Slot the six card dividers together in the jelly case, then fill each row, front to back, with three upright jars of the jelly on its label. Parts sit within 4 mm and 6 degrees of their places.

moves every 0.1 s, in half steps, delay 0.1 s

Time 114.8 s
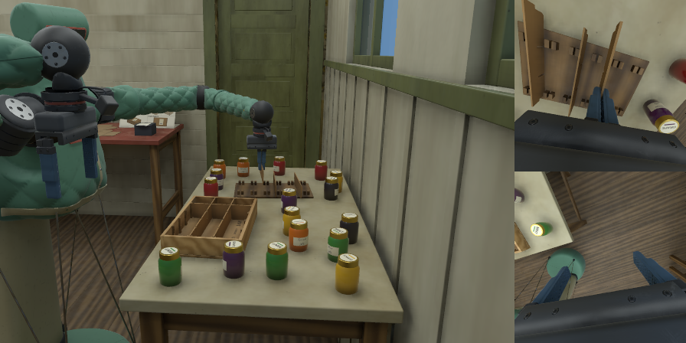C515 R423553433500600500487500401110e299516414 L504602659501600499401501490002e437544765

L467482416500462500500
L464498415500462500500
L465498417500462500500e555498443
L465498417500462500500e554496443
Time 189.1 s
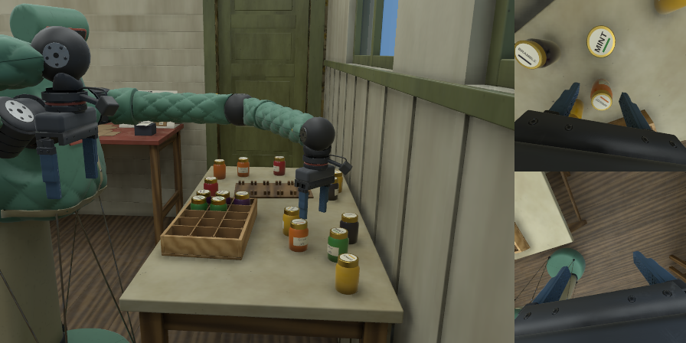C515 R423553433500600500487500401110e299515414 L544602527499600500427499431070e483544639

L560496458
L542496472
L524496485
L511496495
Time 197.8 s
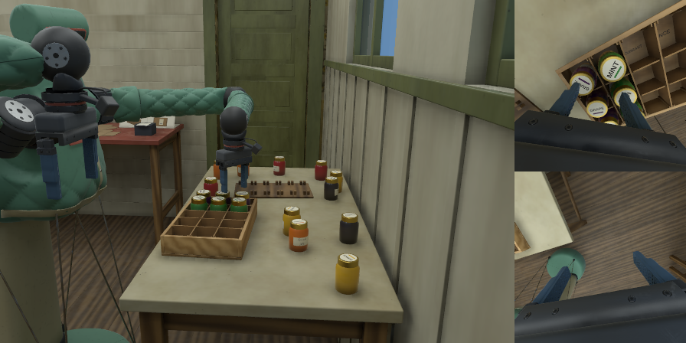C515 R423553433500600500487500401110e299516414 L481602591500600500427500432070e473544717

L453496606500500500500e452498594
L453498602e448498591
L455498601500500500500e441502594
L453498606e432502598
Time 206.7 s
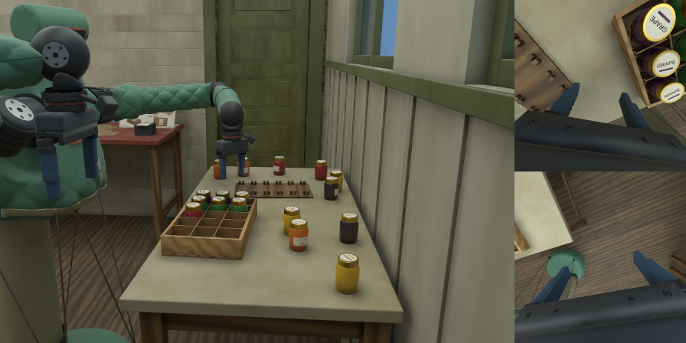C515 R423553433500600500487500401110e299515414 L482602629500600499427500432070e449542754

L542498604e441498559
L541500602
L542496599
L542498599
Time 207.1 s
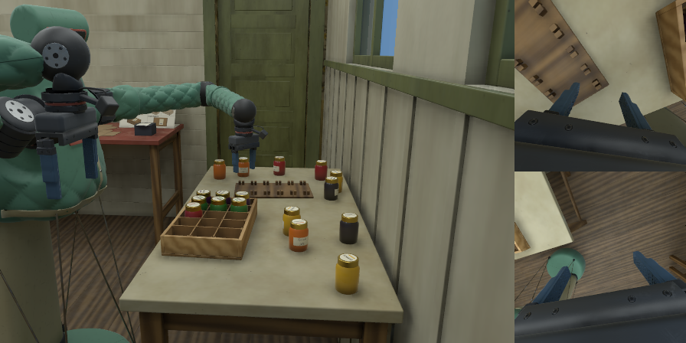C515 R423553433500600500487500401110e299516414 L491602651500600499427500432070e435542767

L540498600
L540498600e456502533
L542498599e461498526
L543498601e461496526
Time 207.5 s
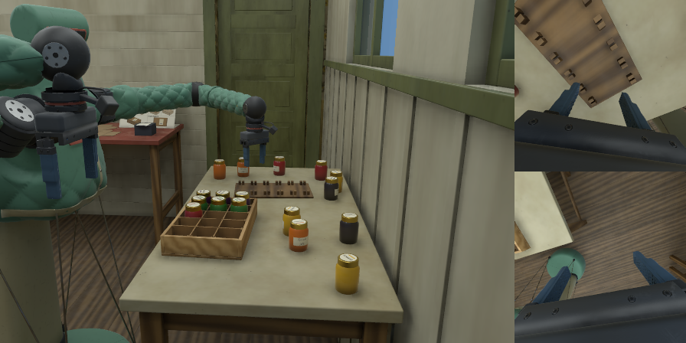C515 R423553433500600500487500401110e299515414 L501602673500600499427500432070e424542775

L540500600
L542496599
L542498599
L542498604
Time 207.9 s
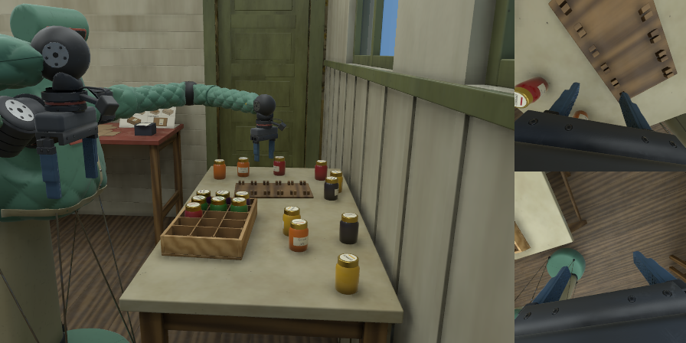C515 R423553433500600500487500401110e299516414 L510602694500600499427500432070e416543780

L540498600
L539498598e489498505
L540498594e495496502
L535496583e500498500
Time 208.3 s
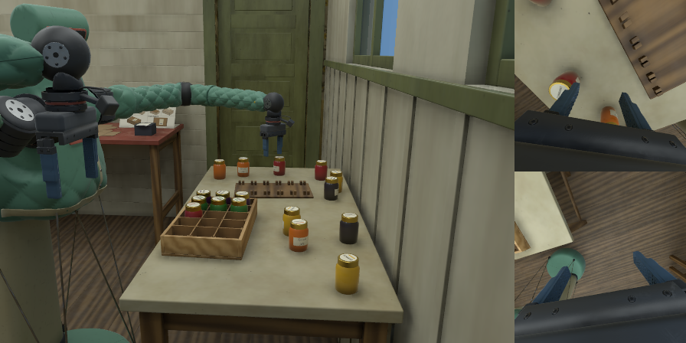C515 R423553433500600500487500401110e299516414 L520602716500600499427500432070e411543782

L529498570
L520496550
L509498529
L502498514
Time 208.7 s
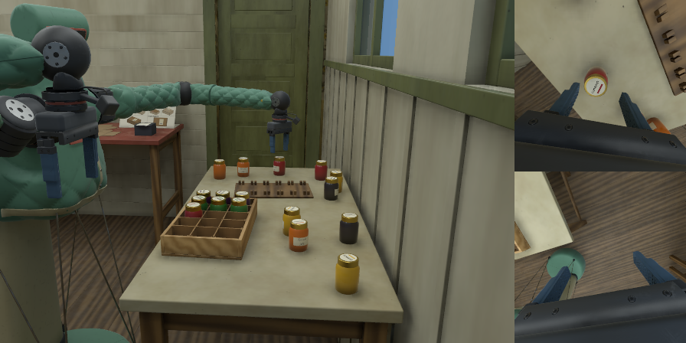C515 R423553433500600500487500401110e299516414 L526602729500600499427500432070e410543783

hold
hold
hold
hold
hold
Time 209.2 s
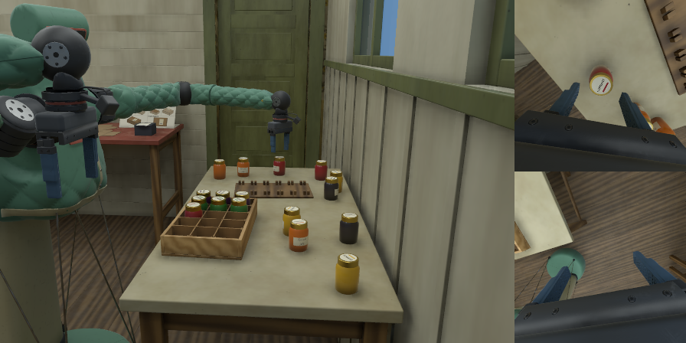C515 R423553433500600500487500401110e299516414 L526602731500600500427500432070e410543783

L499498498
L498498496
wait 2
L498496501
L498498501
L498508501
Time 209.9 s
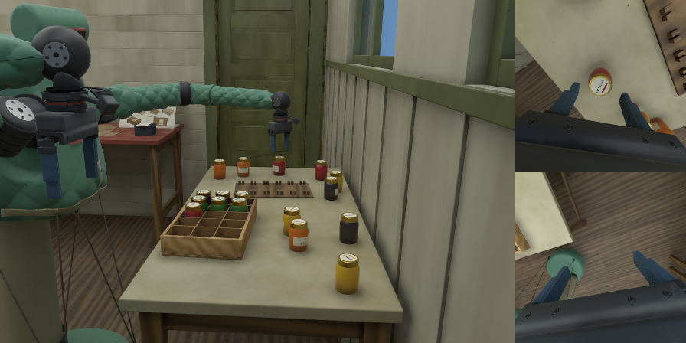C515 R423553433500600500487500401110e299516414 L526602730500600500427500432070e411543783

L498520501
L498534501
L498540501
L498534501
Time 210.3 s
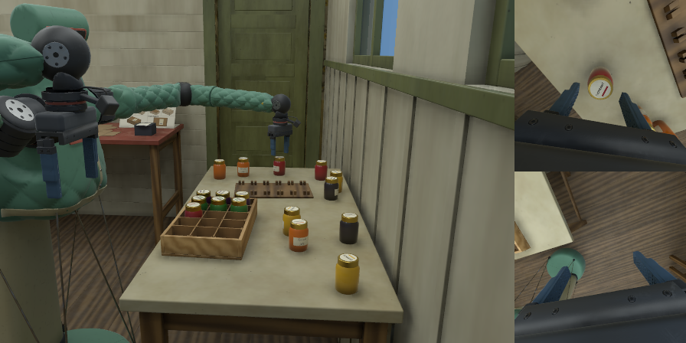C515 R423553433500600500487500401110e299516414 L526608730500600500427500432070e411545783

L496520502
L498508501
hold
hold
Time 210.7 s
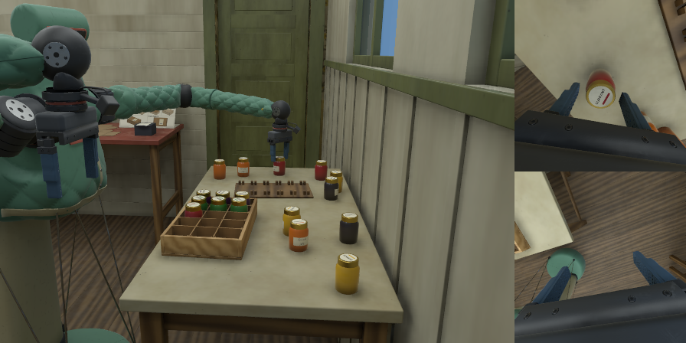C515 R423553433500600500487500401110e299516414 L526612730500600500427500432070e411546783

L498496501500500500460
L498496501500500500460
L497498499500500500460
L497498499500500500460
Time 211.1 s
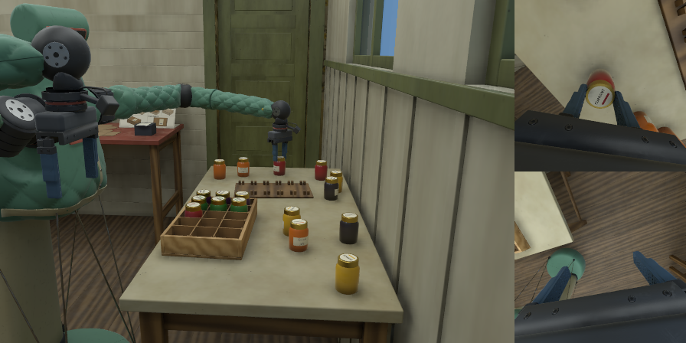C515 R423553433500600500487500401110e299516414 L526612730500600500427500432046e411546783

L497498499500500500490
L498498501498500501490
L498498501498500501490
hold
